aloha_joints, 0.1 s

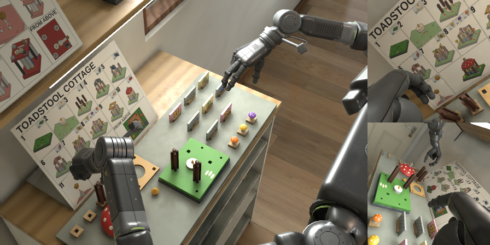R joints 51 73 -42 109 116 -57 -42, 431 -249 1036, 13 28 -95, 40 86 31, 96, tips 15 -12 123, 24 105 124, 6 106 125, -10 40 66, -21 39 60. L joints 87 45 -81 88 62 -69 45, 603 237 1008, -1 0 -100, -100 1 1, 31, tips 15 -24 125, 23 -70 125, 7 -70 126, -10 -40 66, -22 -39 59. Torso joints 310. Base. Camera 41 686 2014, 35 -55 -76, -84 -54 0
[1.523, 0.789, -1.408, 1.535, 1.074, -1.207, 0.793, 0.32, 0.015, -0.024, 0.125, 0.023, -0.070, 0.125, 0.007, -0.070, 0.126, -0.010, -0.040, 0.066, -0.022, -0.039, 0.059, 0.892, 1.276, -0.731, 1.899, 2.033, -0.997, -0.733, 1.00, 0.015, -0.012, 0.123, 0.024, 0.105, 0.124, 0.006, 0.106, 0.125, -0.010, 0.040, 0.066, -0.021, 0.039, 0.060, 0.310, 0.000, 0.000, 0.000]

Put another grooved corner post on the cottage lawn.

[1.450, 0.791, -1.422, 1.531, 1.010, -1.139, 0.821, 0.32, 0.015, -0.024, 0.125, 0.024, -0.070, 0.125, 0.007, -0.069, 0.125, -0.010, -0.040, 0.066, -0.021, -0.039, 0.059, 0.891, 1.276, -0.731, 1.900, 2.033, -0.997, -0.733, 1.00, 0.015, -0.012, 0.123, 0.024, 0.105, 0.124, 0.005, 0.106, 0.125, -0.010, 0.040, 0.066, -0.021, 0.039, 0.060, 0.310, 0.000, 0.000, 0.000]
